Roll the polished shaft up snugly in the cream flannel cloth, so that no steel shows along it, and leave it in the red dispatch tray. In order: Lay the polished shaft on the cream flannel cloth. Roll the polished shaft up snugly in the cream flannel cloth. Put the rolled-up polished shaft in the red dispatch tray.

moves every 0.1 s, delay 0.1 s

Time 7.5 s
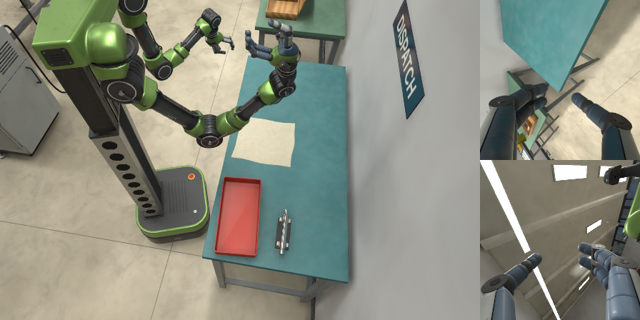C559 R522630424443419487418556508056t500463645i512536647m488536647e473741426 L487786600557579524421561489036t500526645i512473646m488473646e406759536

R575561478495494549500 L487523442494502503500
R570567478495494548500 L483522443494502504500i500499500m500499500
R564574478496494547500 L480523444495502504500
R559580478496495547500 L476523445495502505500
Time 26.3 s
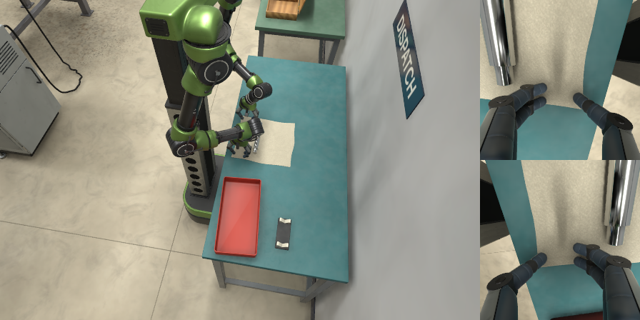C559 R504832463501600500598499481040t500471645i512528647m488528646e447751424 L515832520501600500402501519039t500528645i512472646m488472646e476751576

hold
R501503500t500504500i500495500m500495500 L501502500t500496500i500505500m500504500
R502503500 L502502500
R503503499500500500500 L503502499m500504500
R503503499t500504500i500495500m500496500 L504502499t500496500i500505500m500504500
R503502499t500504500i500495500m500496500 L504502499t500496500m500504500
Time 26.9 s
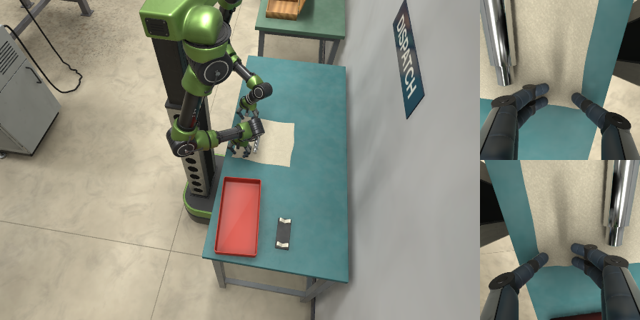C559 R505832463500600500598500481032t500474645i512524646m488524646e448752425 L516832520500600500402500519033t500526645i512476646m488476646e476751576

R503502499m500496500 L504502500i500504500m500504500
R503502499t500504500i500495500m500496500 L503502500500500500500t500496500i500504500m500504500
R503502499m500496500 L503502500i500504501m500504501
R503502499t500503500i500496500m500496500 L503502500t500497501i500504501
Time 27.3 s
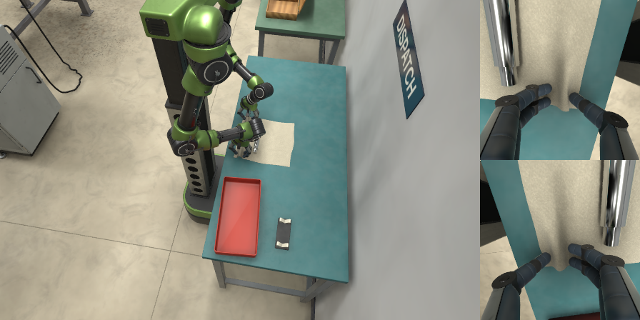C559 R506832463500600500598500481025t500478645i512520646m488520646e448752426 L517832520500600500402500519025t500522645i512480646m488480646e476752575

R503502499t500503501i500496501m500496501 L503502500t500497501i500504501m500504501
R503502499t500503501i500496501m500496501 L503502500t500496500i500505500m500505500
Rt500503500i500496500m500496500 L503502500t500495500i500506500m500505500
R503503499t500504500i500494500m500495500 L503502500t500495500i500506500m500505500
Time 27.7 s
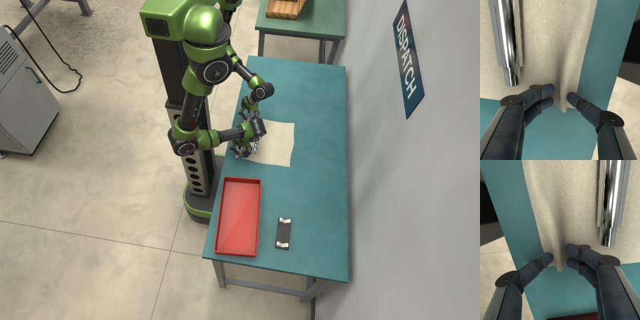C559 R507832463501600500598499481017t500482645i512516647m488516647e448752426 L518832519500600500402500519017t500518645i512484647m488484647e477752574

R503503499t500504500i500494500m500495500 L503502500t500496500i500505500m500505500
L503502500t500496500i500506500m500505500
R502503499t500504500i500495500m500496500 L503502500t500496500i500506500m500505500
R502503499t500504500i500495500m500496500 L503502500t500496500i500505500m500505500
